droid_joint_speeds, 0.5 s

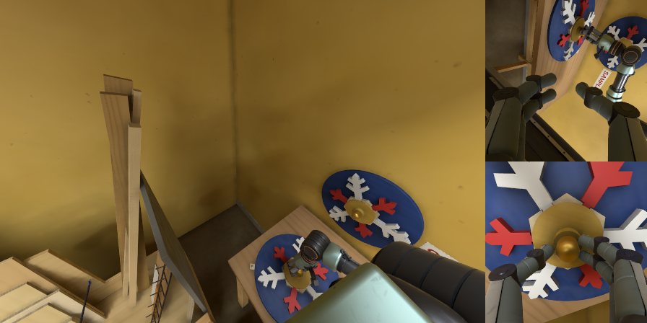R joints -36 36 117 30 -77 -56, 240 -359 909, 1 0 -100, 31 95 0, 32, tips 0 -25 145, 12 24 146, -12 24 147. L joints -49 -1 141 -123 94 -69, 154 36 1089, -4 -85 -53, 34 -51 79, 25, tips 0 21 145, 12 -20 147, -12 -20 147. Torso joints 917. Base. Head -26 39. Camera 127 -38 1690, 70 -34 -63, -44 -90 0

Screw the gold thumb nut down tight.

[0.01, -0.01, -0.01, 0.00, -0.01, -2.11, 0.75, 0.000, 0.000, 0.000, 0.000, 0.000, 0.000, 0.000, 0.000, 0.000, 0.00, 0.00, 0.00, 0.00, 0.00, 0.00, 0.80, 0.000, 0.000, 0.000, 0.000, 0.000, 0.000, 0.000, 0.000, 0.000, 0.000, 0.000, 0.000, 0.000, 0.00, 0.00]
